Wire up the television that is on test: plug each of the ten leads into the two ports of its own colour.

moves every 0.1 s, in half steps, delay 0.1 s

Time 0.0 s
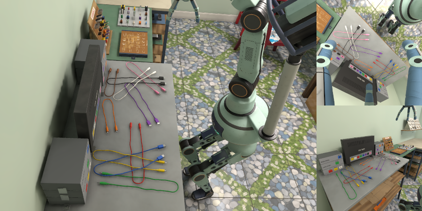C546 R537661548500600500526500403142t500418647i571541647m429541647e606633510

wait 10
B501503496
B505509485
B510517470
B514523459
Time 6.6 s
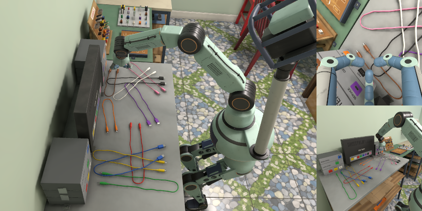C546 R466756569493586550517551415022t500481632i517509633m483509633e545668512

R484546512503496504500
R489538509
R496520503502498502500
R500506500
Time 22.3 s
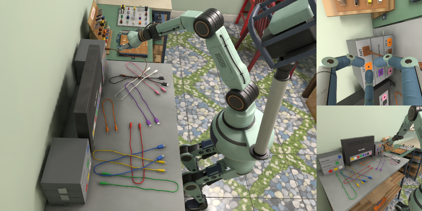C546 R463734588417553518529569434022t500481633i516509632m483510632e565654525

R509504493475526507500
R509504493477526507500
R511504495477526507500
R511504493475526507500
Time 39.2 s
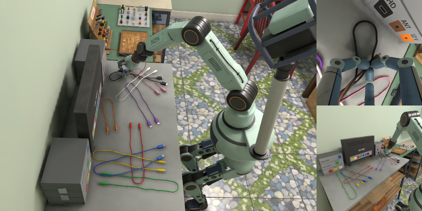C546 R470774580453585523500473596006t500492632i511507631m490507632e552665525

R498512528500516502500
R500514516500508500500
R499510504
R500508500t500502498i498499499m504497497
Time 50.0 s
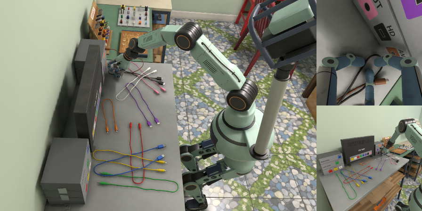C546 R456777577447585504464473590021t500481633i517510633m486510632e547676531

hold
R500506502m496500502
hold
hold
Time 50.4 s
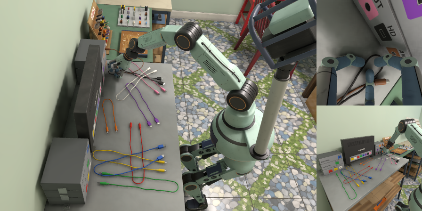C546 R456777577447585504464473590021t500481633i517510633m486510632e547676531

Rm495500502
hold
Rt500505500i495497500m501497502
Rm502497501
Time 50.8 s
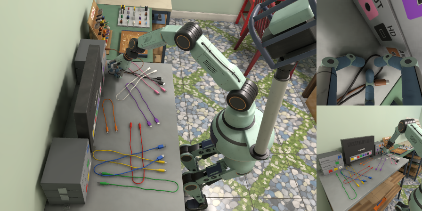C546 R456777577447585504464473589020t500482633i516509633m486510632e547676531

Rt500505500m503497501
Rt500504500i495497499m504497500
Rt500504500i495497499m504497500
Rt500504500i495497500m504497500
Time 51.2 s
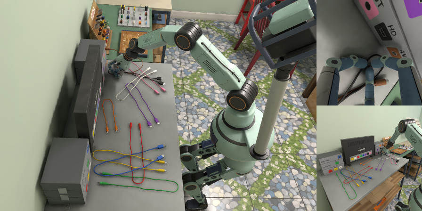C546 R456777577447585504464474590006t500489633i509505632m491506633e547676531

Rt500504500i496498500m504497500
Rt500505500i496498500m504497500
Rt500505500i495497500m504497500
Rt500505500m505496500
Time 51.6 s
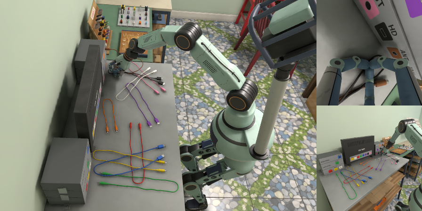C546 R456777578447585504464474590000t500493633i507504634m494505634e547676532

Rt500506500i494497499m505496499
Rt500507499i493496498m506496498
Rt500505496i493496494m506496495
Rt500512490i484490485m515490486
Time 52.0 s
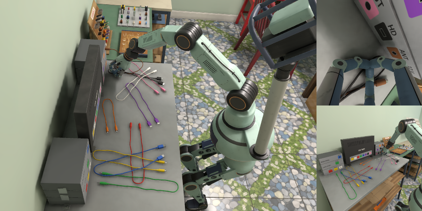C546 R456777577447585504464474590000t500494635i506504636m494505636e547676532

Rt500517485i477486476m522486477
Rt500520483i475485473m525484474
hold
Ri476486474
R498500500
R498494500
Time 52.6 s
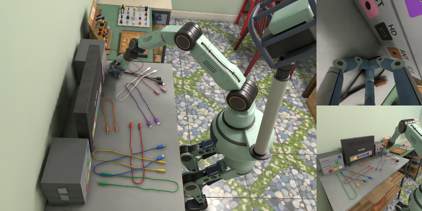C546 R456777577447585504464474590000t500495634i505504635m494505635e547676532

R500486500
R504474502t500516486i479487479m521486479
R505466505t500513490i484490485m517489485
R509462507t500511492i486491488m514490488
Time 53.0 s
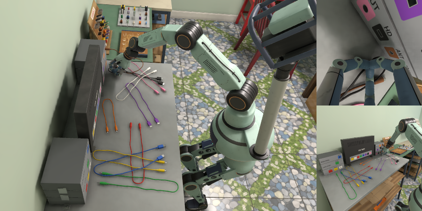C546 R457772578447585504464474590000t500494634i505504635m494505635e548674531

R513456510
R517456512
R518458514
R518468514
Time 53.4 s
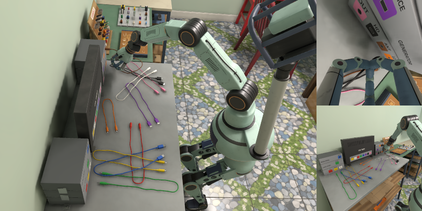C546 R460764580447585504464474590000t500494635i505504636m494505635e552668530

R515476512
R507486507
hold
hold
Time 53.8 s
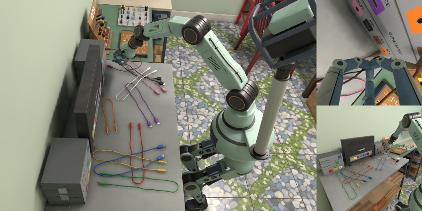C546 R462759582447585504464474590000t500494635i505504636m494505635e554666530

R512512518500510500500
R524524535500520500500
R524532545500528500500
R520536547500530500500
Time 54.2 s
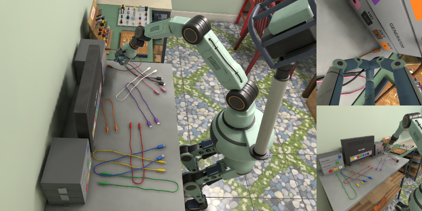C546 R465763588448585509474474593000t500494635i505504636m494505635e554668532

R515538544502532500500
R509536543502532500500
R506534535500532500500t500512491i485491486m515490487
R502530529500530500500t500511492i486491487m514490488
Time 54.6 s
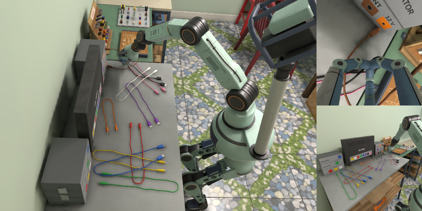C546 R468771598452585522497474596000t500494635i505504636m494505635e552672535

R500524516502524500500
R499518508502516500500i486491488
R500512502500508500500t500505494i492495491m508494491
Rt500495497i503501495m498500495
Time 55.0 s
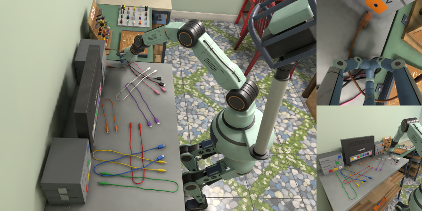C546 R468776601456585529512473596000t500494635i505504636m494505635e550675535

Rt500487499i510505497m490504497
Rt500487500i510506499m489505499
Rm488506501
Rt500497499m491504501
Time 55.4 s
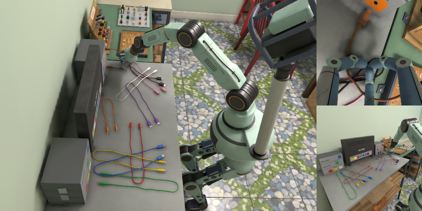C546 R468776601456585529512473596017t500482633i513508632m487508632e550675535

Ri502501500m494503501
Rm496502501
R500498500
R500492500
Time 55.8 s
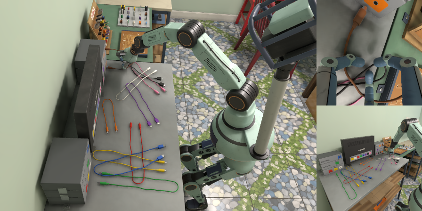C546 R468776601456585529512473596024t500481632i516509633m481511632e550675535

R500480500t500500501i501500500m500500501
R500468498t500502499i497498498m503498498
R498458482t500506497i492495495m508495495
R497458463500498500500t500499500i501500500m503498500
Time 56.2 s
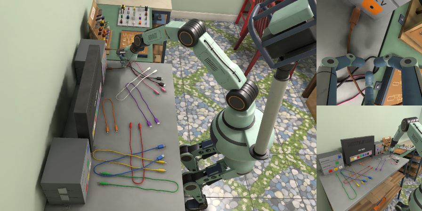C546 R468771601456585529513474596022t500482632i515509632m481511632e552671533

R498476453500488500500t500498501
R498496451500476500500i506504503
R496504451500472500500i504503502
R498506455500472500500
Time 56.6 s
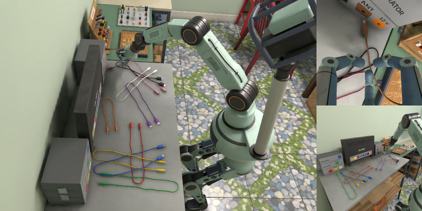C546 R468767590452585524501473596022t500481632i516509632m483509633e553666529

R500504472500482500500i500500501
Ri499499500
hold
hold
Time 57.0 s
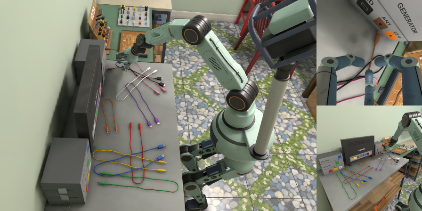C546 R468767585450584519491473596023t500481632i517510633m483509633e554665528

hold
hold
hold
hold
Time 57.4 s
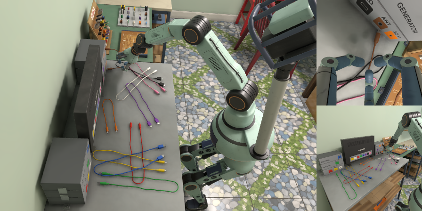C546 R468767585450585519491473596022t500481632i517510633m483509633e554665528

hold
R498500500500498500500t500501500i498499499m501500500
R494502503500486500500m502499499
R489506507500474500500t500503498i495497497m505497497
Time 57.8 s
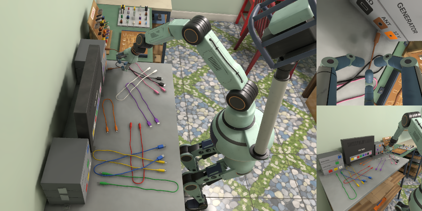C546 R467767585450585518489473596022t500481632i516509633m484509633e554666529

R485506508500468502500t500501500i499499499m501499499
R485506508499466504500t500502499i497498498m503498498
R485506508499466504500t500500501i500500501m500500501
R485506506500468502500t500502499i497499499m503499499
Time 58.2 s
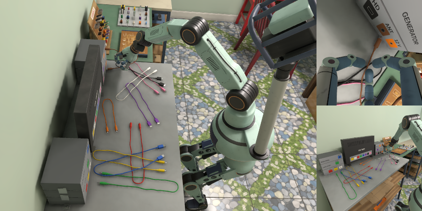C546 R464769587445584505467473590016t500483632i513507631m487507631e552671535

R485506508500468502500t500499501i502501502m498501502
R485506508499468504500t500500501m499501502
R485508508499468504500
R483508506500470502500i501501501
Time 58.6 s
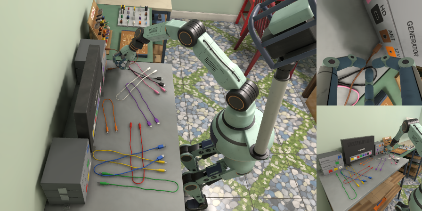C546 R460770588444582490444472578017t500483633i514508632m486508633e551679541

R474516499500482502500
R465524493
R469524492
R478522495
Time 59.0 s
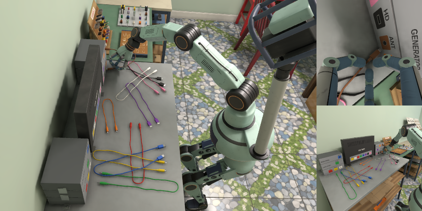C546 R454774587445582485438471573017t500483633i514508633m486508633e547688543

R488518497
R494512499
R498506500
R500506500
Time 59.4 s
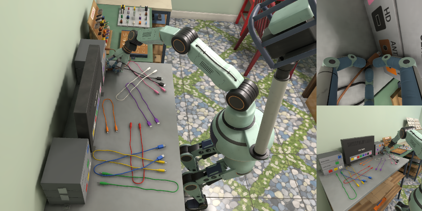C546 R452776586445582485438471573017t500484633i514508633m486508633e546690543

Rm500500499
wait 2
R501504496m499500500
R499502494t500505501i495497500m503497501
hold
Rt500505500m504497500
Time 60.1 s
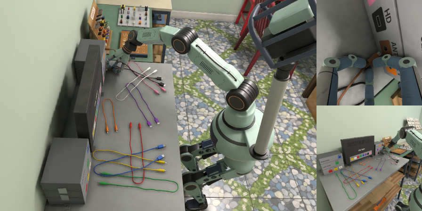C546 R452776586445582485438471573014t500486633i513508633m487508633e546689543

Rt500505499i500500499m505497499
Rt500500499m505498499
Rm505498500
Rt500502499i497498499m502499499
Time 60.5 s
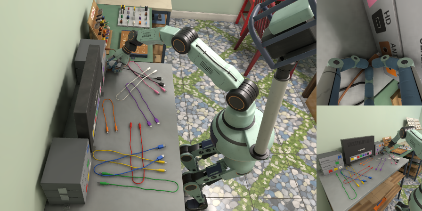C546 R452776586444582485438471573008t500489633i513508632m491505633e546689543

Rt500504498i494497497m503498497
Rm503498496
Ri495497498
hold
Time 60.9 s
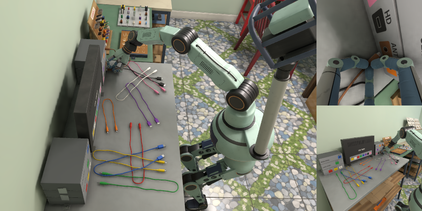C546 R452776586444582485438471573005t500489633i509506630m491505633e546689543

R502496500t500504498
R504490501
R510482503t500503499i501500502m503497498
R516478504i501500501
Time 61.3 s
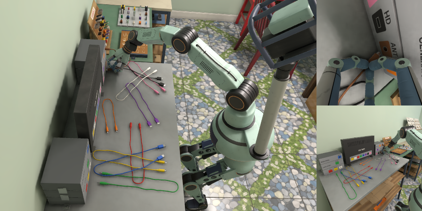C546 R453775586444582485438471573003t500491633i507504630m492506633e547688543

R526474505
R533476508t500503498
R535478509
R531484508
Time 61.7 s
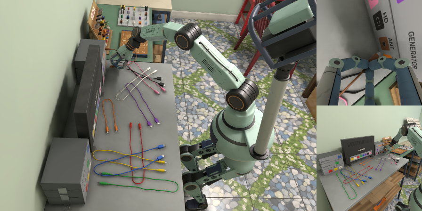C546 R460769587444582485438471573003t500491633i507504630m492506633e551681542

R519492506
hold
R500500500
hold
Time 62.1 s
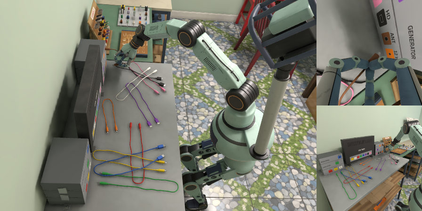C546 R462768588444582485438471573003t500491633i507504630m492506633e552679542

hold
hold
hold
hold
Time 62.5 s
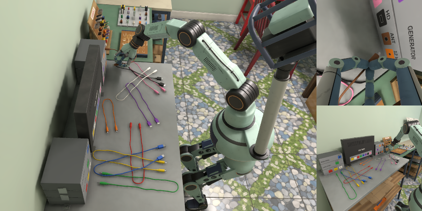C546 R462768588444582485438471573003t500491633i507504630m492506633e552679542

R488506484499512508500t500505497i497499499m506495495
R477510471498526516500t500506496i496498498m508494494
R474512464498530518500
R478512469498530516500t500506496i496498498
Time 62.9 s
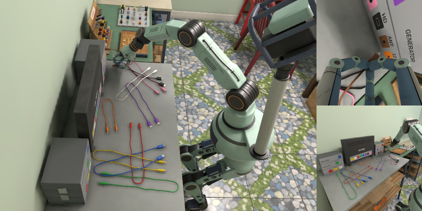C546 R458770583435576493453467582002t500491633i506504630m492506633e551675538

R488510480499520510500
hold
hold
hold
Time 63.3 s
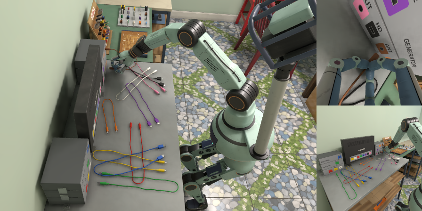C546 R456771581432573499462466586001t500491633i506504630m492506633e551674535

hold
R498500500
R490498497500502500500
R483496492500506500500
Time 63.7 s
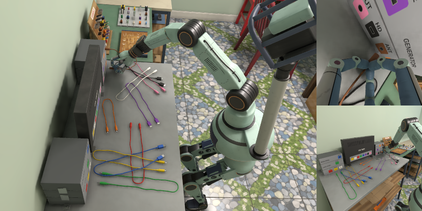C546 R455771581432573499462466586001t500491633i506504630m492506633e550674535

R485500494
R490504501
R493508505
R493506505
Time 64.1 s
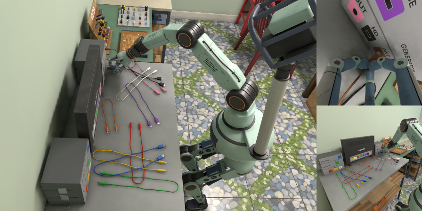C546 R453772581432573500464466587001t500491633i506504630m492506633e549676534

R494502503500500502500
R494498499499500504500
R492496497501500506500t500507495i496497497m509493493
R491496495501500508500t500508495i495497496m510493492
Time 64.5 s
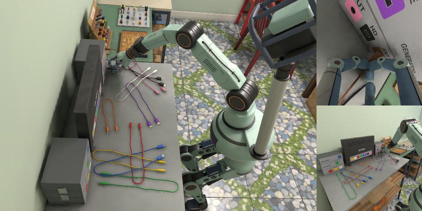C546 R452771581430571500465465587001t500491633i506503630m492506633e549676535

R492496497499500506500t500509494i494496495m511492491
hold
hold
R494500497
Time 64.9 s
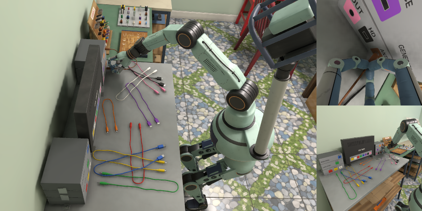C546 R451771581428570500466464587001t500491633i505503630m492506633e549676535

hold
hold
hold
hold
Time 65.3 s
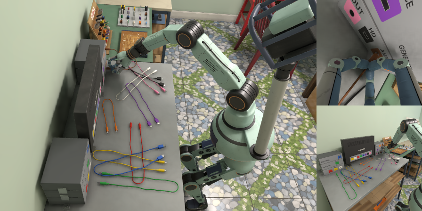C546 R451771580428570500466464587001t500491633i505503630m492506633e549676535

hold
R490500497499500506500t500513491i489494491m516489486
R488500497500500512500t500514490i488493489m517488484
R484500498500500512500
R478500499501500510500
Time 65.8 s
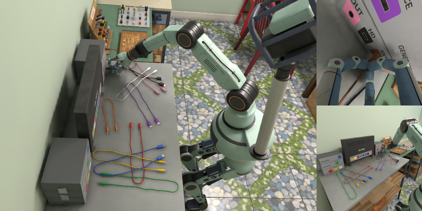C546 R451771580424565501468462587001t500491633i505503629m492506633e549677535

R474500499m518488484
R476502497
R476500497
hold
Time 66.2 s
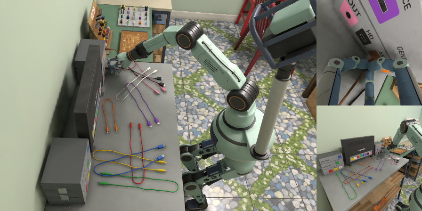C546 R450771580423564501469461587001t500491632i505503629m491506633e548678535

hold
R488498498t500512493i492495494m514491488
R498498498t500509494i495497496m512492491
R502500498t500508496i497498498m509494493
R504500499t500507496i498498498m508494494
